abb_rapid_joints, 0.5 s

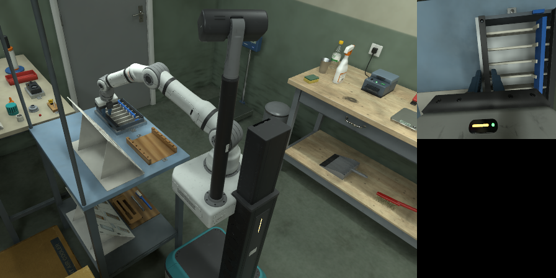R joints -17 64 57 -6 46 -161, 800 210 65, 26 0 -97, 3 -100 1, 22. Torso joints 571. Base. Camera -686 757 1071, 60 -53 -60, -62 -78 7
MoveAbsJ [-17.1,63.5,56.7,-6.0,45.7,-161.3], vmax, fine, tool0;
g_MoveTo 21.9;
Set_torso [570.8];
Set_base [0.0,0.0,0.0];

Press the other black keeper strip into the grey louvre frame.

MoveAbsJ [-17.4,50.4,72.3,-6.4,43.3,-160.5], vmax, fine, tool0;
g_MoveTo 38.0;
